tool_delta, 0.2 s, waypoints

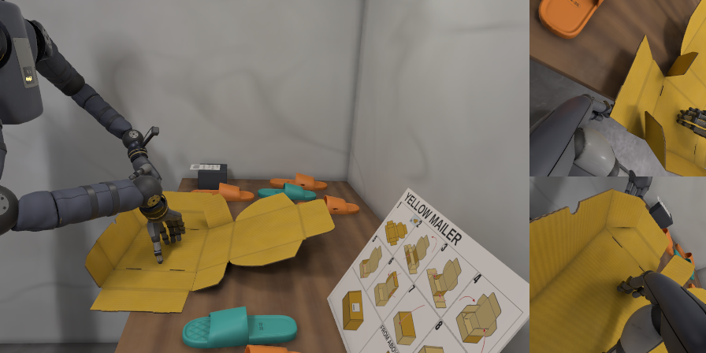R -241 513 1063, 16 99 2, -2 -2 100, 96, tips 16 -10 122, 21 101 126, 4 107 125, -13 107 122, -28 104 102. L -366 450 1366, 1 31 -95, -66 -71 -24, 96, tips 15 12 123, 20 -104 125, 4 -106 125, -13 -107 122, -28 -103 103. Base. Camera 529, 1 28 96, 100 -4 0

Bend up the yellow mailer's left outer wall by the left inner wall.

R504497509502501500487t503502500i502491502m500500500 L543533508500500500500t500500500i500498500m500500500r500500500l500500500 B500500500
